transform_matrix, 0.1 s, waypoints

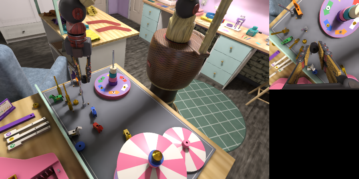R 662 239 177, 0 0 -100, -99 17 0, 26. Camera 638 780 618, -29 -66 -70, -95 29 12
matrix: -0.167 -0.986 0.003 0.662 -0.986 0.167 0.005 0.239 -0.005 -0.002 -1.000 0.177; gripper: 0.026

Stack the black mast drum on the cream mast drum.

matrix: -0.167 -0.986 -0.005 0.625 -0.986 0.167 0.002 0.223 -0.001 0.005 -1.000 0.253; gripper: 0.021
